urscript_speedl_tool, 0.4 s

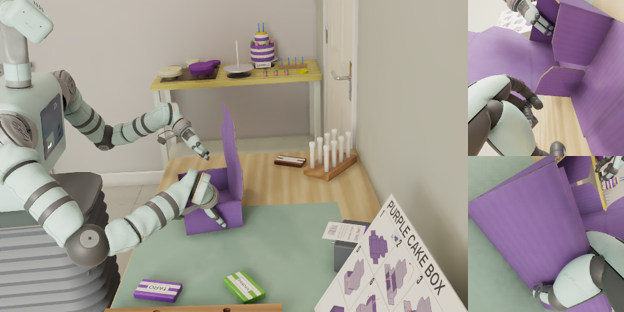R -87 715 1198, 38 92 1, -4 0 100, 4, tips 9 31 103, 16 46 103, 4 48 104. L -141 660 1517, 55 84 3, -35 20 92, 29, tips 12 -10 91, 13 -68 91, 5 -36 63. Base. Camera 1533, -3 40 92, 100 8 0

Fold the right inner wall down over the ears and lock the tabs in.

speedl(in_tool([0.000, 0.000, 0.003, 0.00, 0.01, 0.00]), a=5) # right
rq_move(255) # right
set_thumb([0.000, 0.000, 0.000]) # right
set_index([0.000, 0.000, 0.000]) # right
set_middle([0.000, 0.000, 0.000]) # right
speedl(in_tool([-0.038, 0.077, 0.099, 0.06, 0.30, -0.01]), a=5) # left
rq_move(162) # left
set_thumb([0.000, 0.000, 0.000]) # left
set_index([0.000, 0.000, 0.000]) # left
set_middle([0.000, 0.000, 0.000]) # left
set_base([0.000, 0.000, 0.000])
